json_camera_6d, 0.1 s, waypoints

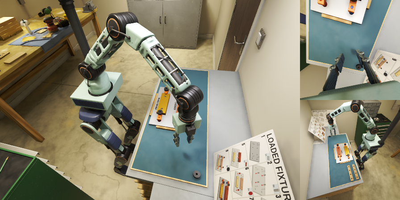R 152 185 725, 8 68 73, 96 -24 12, 47. Base. Camera 786, -8 -69 -72
{"arm": {"position": [0.152, 0.185, 0.725], "rotation": [-0.257, -0.689, 0.678, 0.963, -0.238, 0.122], "gripper": 0.047}, "base": [0.000, 0.000, 0.000]}

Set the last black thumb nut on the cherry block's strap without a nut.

{"arm": {"position": [0.185, 0.240, 0.679], "rotation": [-0.431, -0.628, 0.648, 0.898, -0.365, 0.245], "gripper": 0.047}, "base": [0.000, 0.000, 0.000]}
